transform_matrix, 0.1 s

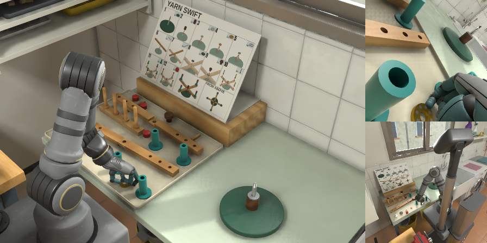R 311 87 3, 0 0 -100, 49 -87 0, 16, tips 13 17 91, 15 55 91, 5 37 54. Base. Camera -265 -717 991, 57 56 -61, 70 -72 0
matrix: 0.872 0.490 0.001 0.311 0.490 -0.872 0.001 0.087 0.002 -0.001 -1.000 0.003; gripper: 0.016; thumb: 0.013 0.017 0.091; index: 0.015 0.055 0.091; middle: 0.005 0.037 0.054
base: 0.000 0.000 0.000

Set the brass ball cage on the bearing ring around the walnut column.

matrix: 0.872 0.490 0.001 0.311 0.490 -0.872 0.000 0.087 0.001 0.000 -1.000 0.005; gripper: 0.002; thumb: 0.013 0.020 0.089; index: 0.016 0.048 0.089; middle: 0.005 0.037 0.053
